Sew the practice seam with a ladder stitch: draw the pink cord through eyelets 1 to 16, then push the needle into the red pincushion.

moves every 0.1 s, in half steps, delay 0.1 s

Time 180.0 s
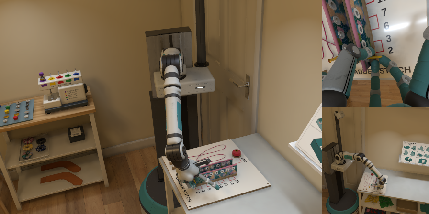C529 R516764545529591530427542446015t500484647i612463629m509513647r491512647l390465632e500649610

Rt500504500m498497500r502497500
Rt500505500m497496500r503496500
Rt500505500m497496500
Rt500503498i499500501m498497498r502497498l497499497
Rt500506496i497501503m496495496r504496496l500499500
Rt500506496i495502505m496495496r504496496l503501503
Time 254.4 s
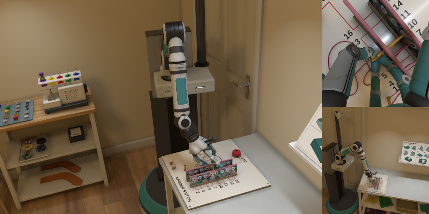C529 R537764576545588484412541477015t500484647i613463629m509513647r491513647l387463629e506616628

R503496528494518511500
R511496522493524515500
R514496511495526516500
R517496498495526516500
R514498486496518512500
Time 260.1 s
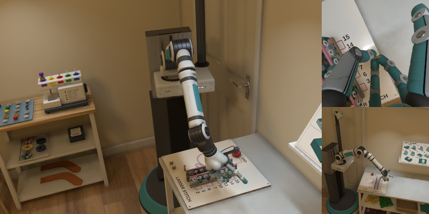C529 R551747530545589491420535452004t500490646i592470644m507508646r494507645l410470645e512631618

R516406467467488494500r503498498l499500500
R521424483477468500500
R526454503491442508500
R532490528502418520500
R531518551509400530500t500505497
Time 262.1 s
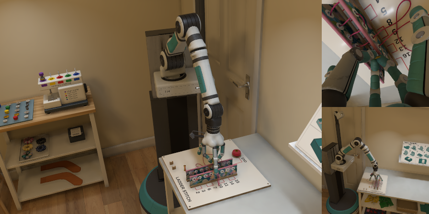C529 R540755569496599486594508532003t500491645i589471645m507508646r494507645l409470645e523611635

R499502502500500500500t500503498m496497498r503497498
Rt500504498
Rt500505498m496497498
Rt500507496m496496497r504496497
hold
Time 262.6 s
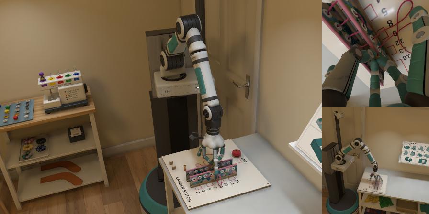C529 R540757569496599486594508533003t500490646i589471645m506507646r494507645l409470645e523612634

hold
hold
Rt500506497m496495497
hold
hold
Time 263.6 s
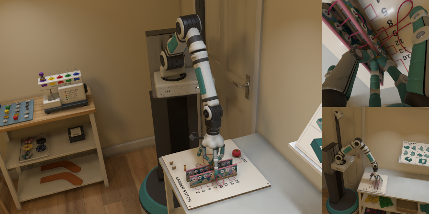C529 R540757569496599487594508533003t500490646i589471645m507507646r494506645l409470645e523612634

Rm496496497
Rt500503499m498498499r502498499
Rt500499500m501500500r500501500
Rm500501500
Rm501501500r500501500
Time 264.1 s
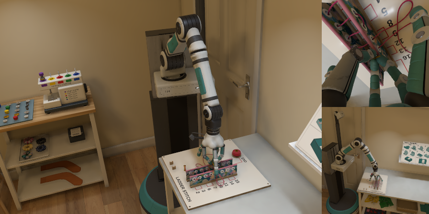C529 R540756569496599487594508533004t500489647i589471645m507507646r493507645l409470645e523612634

Rt500500499m501502500r499501500
Rt500498500m502503501r499502500
R499498502t500497500m502503501
Rt500498500m503504501
hold
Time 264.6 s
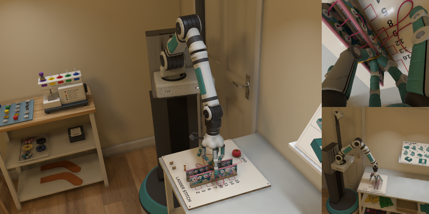C529 R540757569496599487594508533008t500487646i589471645m507508645r492509645l409470645e523612634

hold
hold
hold
R498490493504502498500m502502502
R501480480512504497500
R502480466526506493500i509497495m500501500r499501500l492497495
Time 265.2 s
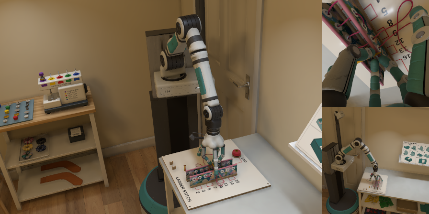C529 R540756568496599488594507532011t500486646i589471645m510511646r492509645l409470645e523612634

R505490455538510487500i513495492m499500500r499502501l487496492
R506498451545510485500t500499500i515495491r499503501l484495489
R506502454536508487500i514495490l488496491
R506504461522504492500i510497492m499500500l491497492
R503500477l494498495
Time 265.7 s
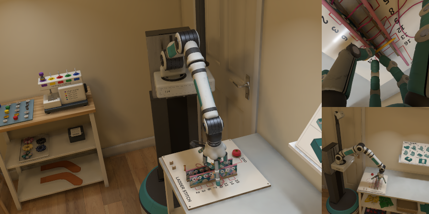C529 R542754557506598520596489524014t500485646i606466635m510512646r491512646l394465635e520627621

R498498493501500498500i504499496
hold
hold
R500508500500498500500
R502516501500496500500l500500499
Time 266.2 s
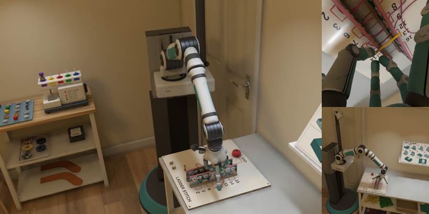C529 R543754554508597524596486523014t500485646i609465633m509512646r491512646l388463630e520632619

R502518501
R500512500l499500499
hold
hold
hold
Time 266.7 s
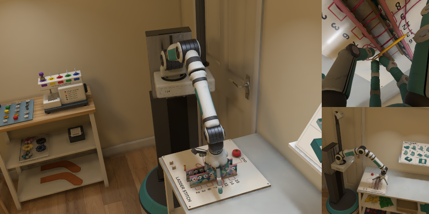C529 R543758554508597525596486525014t500485646i609465633m509512646r491512646l387463629e521635617

Rt500502500m498498500r502498500
Rt500504500m497496500r503497500
Rr503496500
Rt500501500m499499499r501499499
Rt500504498i503499498m497496497r503496497l503501503
Rt500500501i504498496m499500500r501500500l501500500
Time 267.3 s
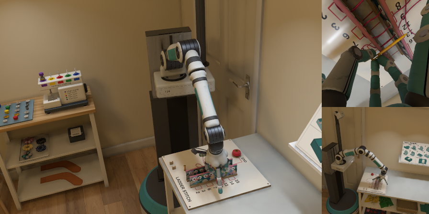C529 R543758554508597524596486525007t500488646i609465633m507509647r493509647l387463629e521635617

Rt500502499i503499497m498498499r502498499l501500501
Rt500505497i498500501m496496497r504496497l504501503
Rt500508495i494502505m494493496r505494496l506502505
Ri494502505m495494496l506502505
Ri494502505l506502505
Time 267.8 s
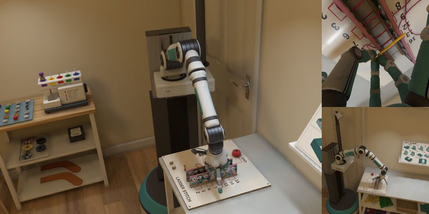C529 R543758554508597524596486525004t500490645i609464632m506508646r493508646l392465633e521635617

Ri494502505l506502505
R502492497498500503500i494502504l506502504
R510478490496500512500i494502504l506502504
R529474477489500530500i494502504l506502504
R552482457481500549500i493502504l507502504
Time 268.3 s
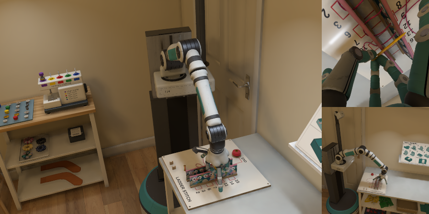C529 R544756552504597523596490525004t500490645i600467639m506507646r493508646l401468640e522634618

R558498449479500555500
R549516455481500546500
R529530470489500530500i496502502l503501502
R510536485496500512500
R501528496498498503500
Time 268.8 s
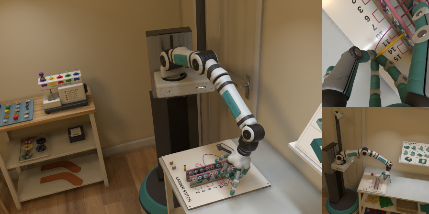C529 R556758540464593509592533523004t500490645i592470644m506507646r493508646l408470644e539653617

R498512499
hold
R498498503i499500500l499500499
hold
hold
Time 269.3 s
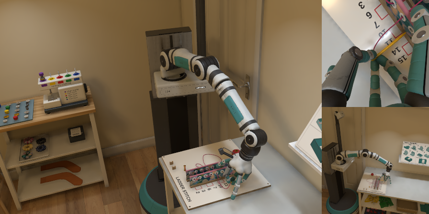C529 R556762539463593508591534524004t500490645i590471645m506507646r493508646l409470645e540657617

R498500509492504514500l502501500
R499504514486508527500
R498506522491506524500
R493506525500504513500
R488506531505502507500
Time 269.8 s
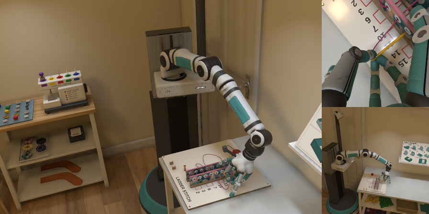C529 R556763542451587504586548518004t500490645i589471645m506507646r493508646l411471645e544659618

R488504534508500503500
R490502535509500502500
R488500534507500501500
R488500531
R492498527
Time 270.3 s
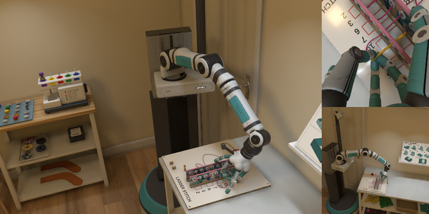C529 R553764551447585509584550520004t500490645i589471645m506507646r493508646l411471645e545655619

R495498516
hold
hold
hold
Rt500506497
Rt500503498i506498497m497497498r503497498l494498498
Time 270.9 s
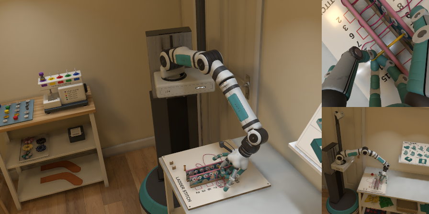C529 R552765554448585510584550520004t500490645i589471645m506507646r493508646l411471645e545651620

Rt500498500i516495491m500502500r500502500l483494491
Rt500495501i518494489m502505501r498505501l484495490
Rt500495501i515495490m502505500l484495488
Ri510497492l491497492
Rl492497492
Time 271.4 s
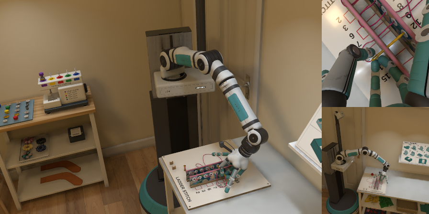C529 R552765554448585510584550520013t500485646i609465633m508512646r492512646l393465634e545651620

Ri503499497m501501501l496499496
Rm502501501l497499497
hold
R498498499i502499498
R502498484i503499497
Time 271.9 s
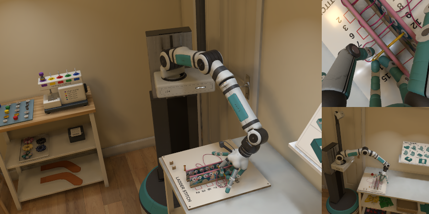C529 R552764554448585510584550520015t500484646i611464631m509513647r491512647l389464631e545651620

R508496468500502497500
R499496466505516484500i501500499
R484494475512528469500i501500499m499499500
R475494490513530467500
R474494507511526473500i502499498
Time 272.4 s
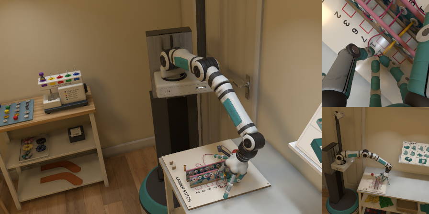C529 R552764547463590522593536510015t500484646i611464631m509513647r491512647l388464630e540658616

R480496522508516483500
R487496533
R490498535
R491496531503500500500
R493498518
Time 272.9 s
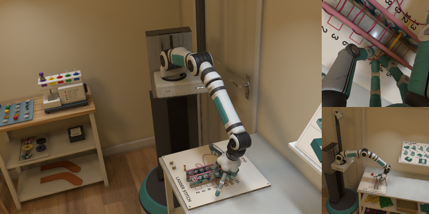C529 R548764554475592529597526502015t500484646i613463629m509512647r491512647l388464630e533651615

R496496505500500500500
R504478495494492501500m501500500
R511462496490482500500
R512458514482470501500
R507460533476460501500
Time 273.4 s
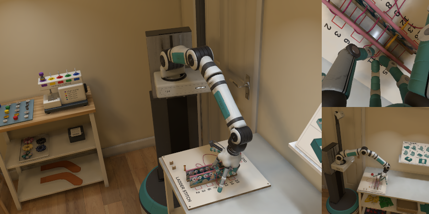C529 R549759554472593522596526510015t500484646i613463629m509512647r491512647l388464630e534644617

R504462547475456503500
R494476559475454503500
R487492571475454506500
R482502578475454506500
R482518570479458504500
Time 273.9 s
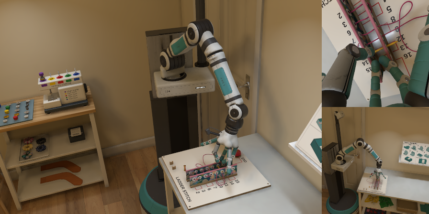C529 R549753568467593485583536542015t500484646i613463629m509512647r491512647l388464630e536619634

R486534556483468502500
R492544529492482501500
R497542508
R494532498
R490516497
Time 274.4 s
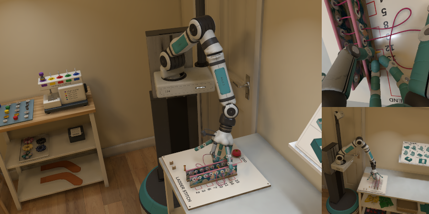C529 R547763577471591470573542554015t500484646i613463629m509512647r491512647l388464630e539616638

R491504498
hold
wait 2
Rt500503500m498497500r502497500l499500499
Rt500505500m497496500r503496500
Rr503496500
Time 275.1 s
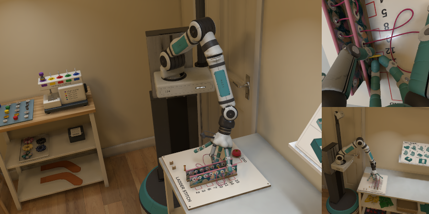C529 R546764576471591470573542554014t500485646i613463629m509512647r492512647l388464630e539617636

Rt500502499m498498499r501498499
Rt500504497i498501502m496496497r503496497l500500499
Rt500507495i495502505m495493495r505494495l503501502
Rt500507496i493502506r505494496l506502505
Ri493502506m495494496l505501504
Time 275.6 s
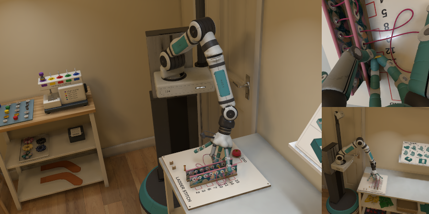C529 R546764576471591470573542554004t500490645i611464631m507509646r494507646l392465634e539617636

R496498505498508496500i494502505l503501503
R497498508493522492500i494502505l502500501
R493496515492530488500
R490494525492532488500i496501502l503501502
R487492538495526493500l504502503
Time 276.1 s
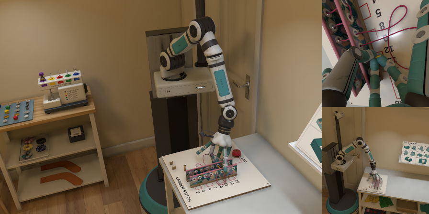C529 R545764578471591470582539542003t500490645i602467639m507508646r494506645l400467639e538616637

R485492547501512498500i498501501l504502503
R483488553510504503500i494502503
R481482556518500507500i493502504l501500500
R482468552525500510500t500505498l499499499
R484452549537502514500i495502503l500500499
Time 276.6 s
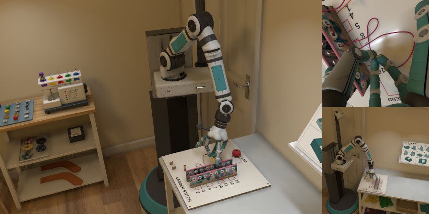C529 R541761591468592478586538533003t500490645i595469642m507507646r494506645l404469642e537611642

R487440548543504514500l502501501
R487426551545512505500t500506497l503501502
R490416551542522498500l505501502
R498422542533536491500m494495496l503501501
R510442526520554488500r504496497
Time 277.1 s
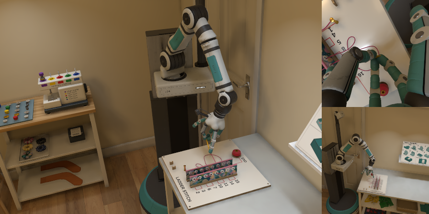C529 R538744606462591516587530538003t500490646i590471645m507507646r494506645l407470643e531604647

R530476498499574489500l502501501
R544502474482590493500
R545514462478598498500
R543516455479600501500
R540516450481600505500
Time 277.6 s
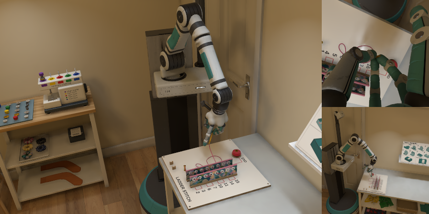C529 R548739604489595530593520469002t500490646i590471645m507507646r494506645l410471645e526602646

R535516446484602508500
R529516438487602510500
R519518434488602511500
R508518432491600511500
R499516433494598513500
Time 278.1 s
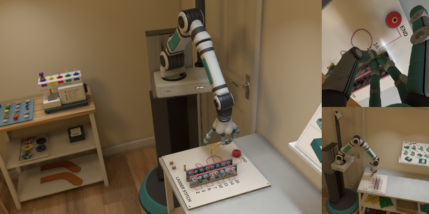C529 R558744587504598517523516404002t500490646i590471645m507507646r494506645l410471645e527608640

R491516434497600513500
R481518437499602514500
R469520439502602514500
R464522446504598511500
R467522458504582508500
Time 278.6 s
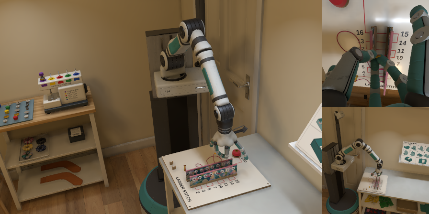C529 R554750568504599512432511427002t500490646i590471645m507507646r494506645l410471645e526617631

R474520472503560505500
R484520488502532504500
R494518498500512503500
R499510502500502500500
R499502502
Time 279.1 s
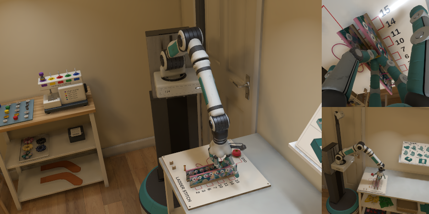C529 R549756561504599513406508467002t500490646i590471645m507507646r494506645l410471645e524624625

hold
hold
Rt500504498m496496498r503497498
Rt500501499m499499499r501499499
Rt500499500m500501500r500501500
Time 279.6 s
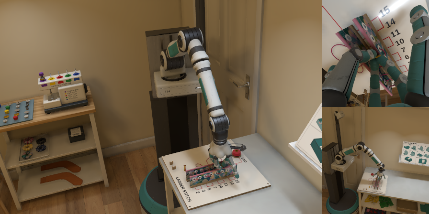C529 R549756561505599513406509467003t500490646i590471645m506507646r494506645l410471645e524624624

Rm501501500r500501500
Rt500500499m501501500r500501500
Rt500500499m501502500r500502500
Rt500498500m502503501r499503500
Rm503504501
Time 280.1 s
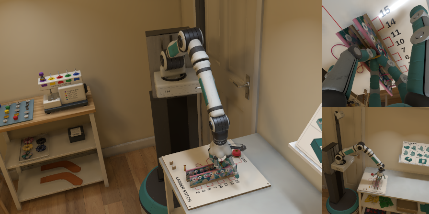C529 R549757561505599513406509467006t500488646i590471645m507508645r493507645l410471645e524624624

Rt500498500m503504501
Rt500499500m503504501
Rm503504502
Rt500501500
hold
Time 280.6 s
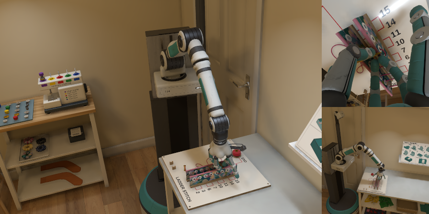C529 R549757561505599513406509467010t500486646i590471645m509510645r492509645l410471645e524624624

hold
R498496503497500500500
R494484513492502501500
R493476525485504503500m502503502
R491482534477504507500t500499500i510497495m499500500r499501500l490497495
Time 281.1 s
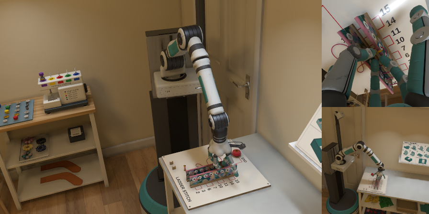C529 R548755563504600508406507468012t500487646i590471645m510512647r492509645l410471645e524622626

R491494537470502509500t500498501i516495490r499502501l485495491
R491498534467502509500i515495490l483494488
R491498534468504508500r500502501
R491502537474502507500i506498495l491497493
R490506541479500507500l494498495
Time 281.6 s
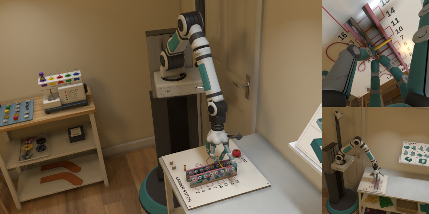C529 R546753571496598480405490471014t500485647i606466636m510512647r491511646l393465633e526610638

R492504532488500503500i504499497
Ri504498497l499500499
Rl497499497
Ri504498496
hold
